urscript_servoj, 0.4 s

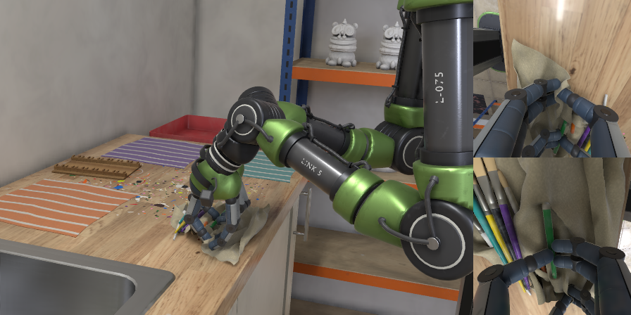R joints -41 -5 116 -26 -79 -140, 406 2 922, 0 1 -100, -100 2 0, 0, tips 0 -7 128, 12 8 131, -12 8 131. L joints -26 -18 128 -15 -74 -150, 376 96 925, -2 -8 -100, 100 6 -3, 0, tips 0 14 143, 12 3 144, -12 3 145. Torso joints 697. Base. Camera 86 950 1330, 28 -92 -27, -95 -30 5
servoj([-0.7192, -0.0917, 2.0170, -0.4528, -1.3870, -2.4408]) # right
rq_move(255) # right
set_thumb([0.000, -0.007, 0.128]) # right
set_index([0.012, 0.008, 0.131]) # right
set_middle([-0.012, 0.008, 0.131]) # right
servoj([-0.4535, -0.3138, 2.2277, -0.2672, -1.2899, -2.6093]) # left
rq_move(255) # left
set_thumb([0.000, 0.014, 0.143]) # left
set_index([0.012, 0.003, 0.144]) # left
set_middle([-0.012, 0.003, 0.145]) # left
set_torso([0.697])
set_base([0.000, 0.000, 0.0000])

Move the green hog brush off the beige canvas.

servoj([-0.6944, -0.1113, 2.0376, -0.4401, -1.3779, -2.4625]) # right
set_thumb([0.000, -0.001, 0.124]) # right
set_index([0.012, 0.002, 0.127]) # right
set_middle([-0.012, 0.002, 0.127]) # right
servoj([-0.4527, -0.3141, 2.2252, -0.2659, -1.2880, -2.6094]) # left
rq_move(254) # left
set_thumb([0.000, -0.003, 0.135]) # left
set_index([0.012, 0.015, 0.138]) # left
set_middle([-0.012, 0.017, 0.137]) # left
